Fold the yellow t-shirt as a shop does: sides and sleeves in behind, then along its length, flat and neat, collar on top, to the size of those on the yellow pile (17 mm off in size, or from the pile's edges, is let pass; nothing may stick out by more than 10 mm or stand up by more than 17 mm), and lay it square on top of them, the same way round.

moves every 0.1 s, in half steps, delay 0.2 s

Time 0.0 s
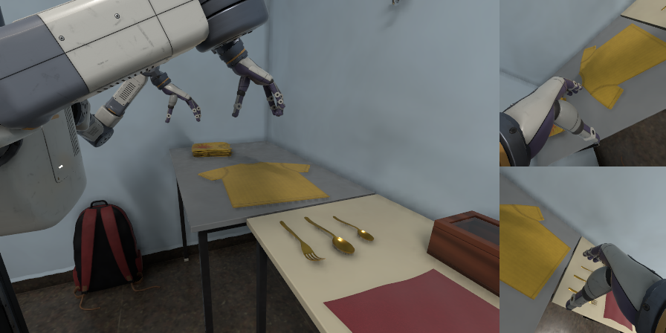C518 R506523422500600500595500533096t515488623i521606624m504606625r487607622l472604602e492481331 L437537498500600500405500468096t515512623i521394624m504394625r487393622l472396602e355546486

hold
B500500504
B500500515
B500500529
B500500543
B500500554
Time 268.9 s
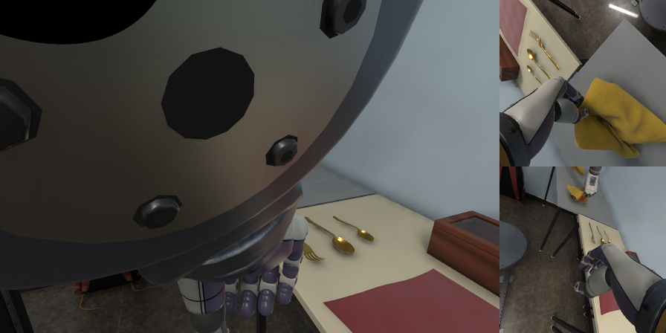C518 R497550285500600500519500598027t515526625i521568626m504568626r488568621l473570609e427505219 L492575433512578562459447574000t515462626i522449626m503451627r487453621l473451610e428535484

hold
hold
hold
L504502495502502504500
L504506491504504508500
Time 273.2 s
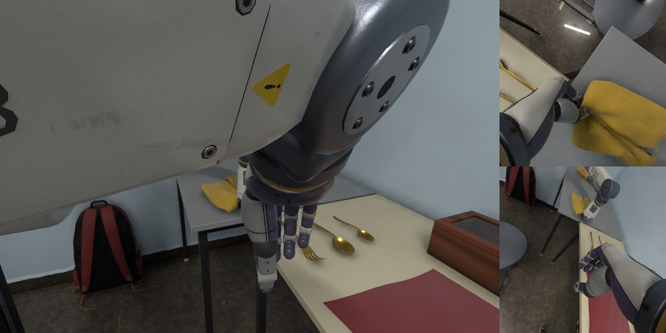C518 R506550305500600500503500600027t515526625i521568626m504568626r488568621l473570609e448505227 L497588425496571571497429571000t515462626i522449626m503451626r487453621l473451610e442539462

L523500463498510499500e525492471 B500500524
L523500463500510500500 B500500524
L522500461500510500500 B500500524
L522500461500510500500 B500500524
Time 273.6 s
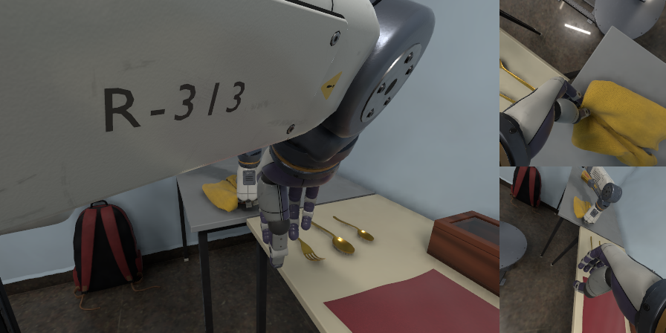C518 R509550314500600500495500600027t515526625i521568626m504568626r488568621l473570609e457505232 L497588425497571571496429570000t515462626i522449626m503451626r487453621l473451610e439538460

L522500461500510500500 B500500524
L522500461500510500500 B500500524
L522500461500510500500 B500500524
L522500464500508500500 B500500523
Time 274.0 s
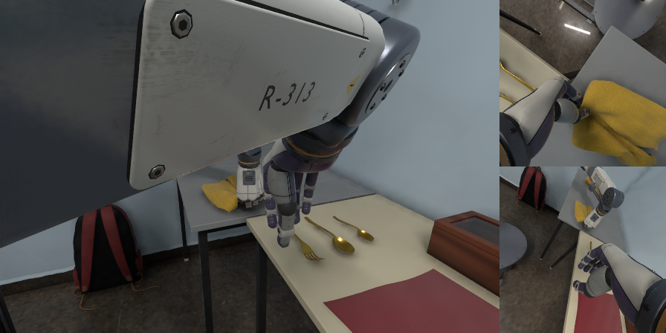C518 R511550322500600500489500599027t515526625i521568626m504568626r488568621l473570609e463505236 L497588425496571571496429570000t515462626i522449626m503451626r487453621l473451610e437538457

L523500463500510500500 B500500523
L521500463500510500500 B500500522
L519500464500508500500 B500500521
L520500467500508500500 B500500521
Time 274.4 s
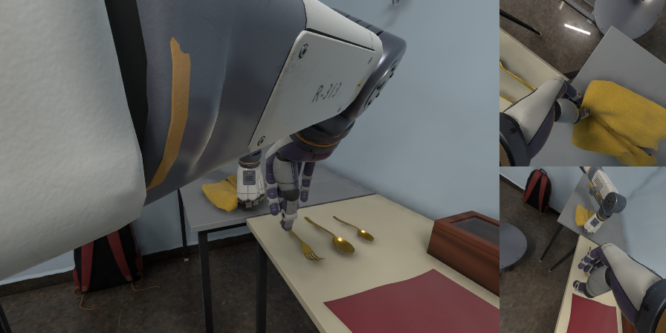C518 R514550332500600500481500598027t515526625i521568626m504568626r488568621l473570609e473505244 L497588425496571571496429571000t515462626i522449626m503451626r487453621l473451610e434537453

L519500469500508500500 B500500520
L517500470498508499500 B500500519
L516500472498508499500 B500500517
L515500474500508500500 B500500516
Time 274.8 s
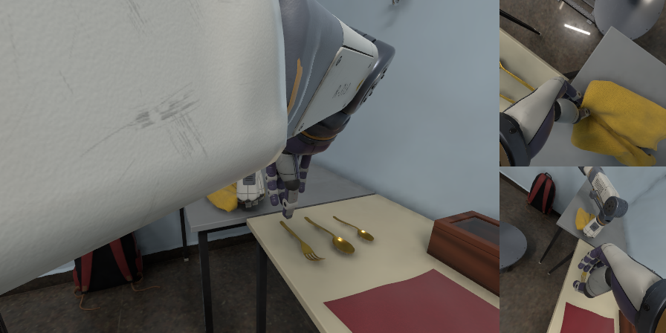C518 R515550340500600500475500597027t515526625i521568626m504568626r488568621l473570609e480505250 L496588425496571570496429571000t515462626i522449626m503451626r487453621l473451610e432537450

L515500476500506500500 B500500515
L514500478501504498500 B500500514
L513500480500504500500 B500500512
L510500483500506500500 B500500511
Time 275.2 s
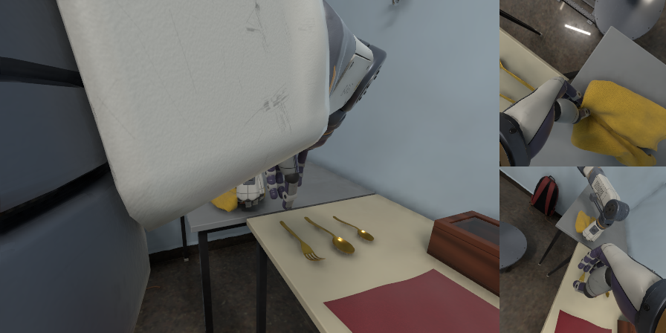C518 R515550346500600500471500596027t515526625i521568626m504568626r488568621l473570609e485505254 L497588425496571571495429571000t515462626i522449626m503451626r487453621l473451610e431536448

L508500486 B500500509
L506500489500502500500 B500500507
L506500489500502500500 B500500506
L504500491 B500500505
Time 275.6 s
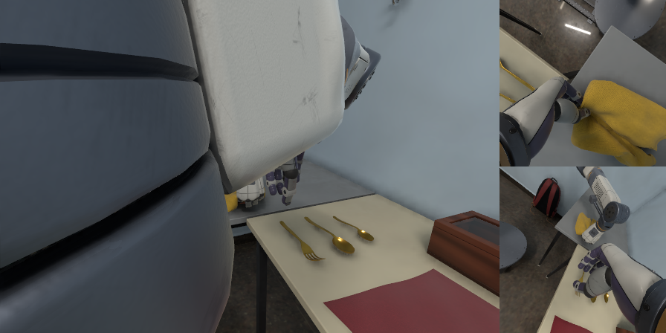C518 R515550350500600500468500595027t515526625i521568626m504568626r488568621l473570609e487505257 L496588425496571570496429571000t515462626i522449626m503451626r487453621l473451610e430536446

L502500497500502500500
L500500500
hold
hold
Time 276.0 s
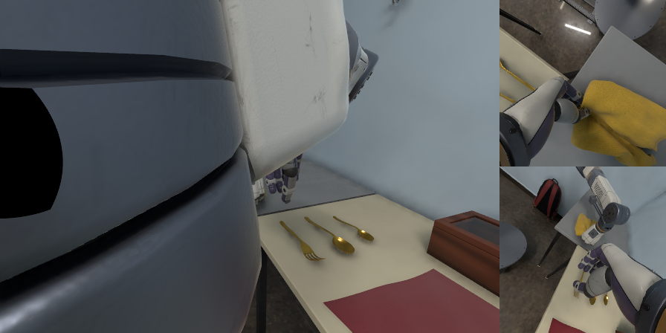C518 R515550351500600500467500594027t515526625i521568626m504568626r488568621l473570609e488505258 L496588425496571570496429571000t515462626i522449626m503451626r487453621l473451610e429536445

hold
R506502515502500501500t500499500i500502500m500501500r500502500l500501500
R513502530504500501500t500487500i500514500m500513500r500511500l500513500
R517504538506498502500t500485500i500515500m500514500r500512500l501512500
R519504542508498503500r500512500
R519506547509498504500l500505500
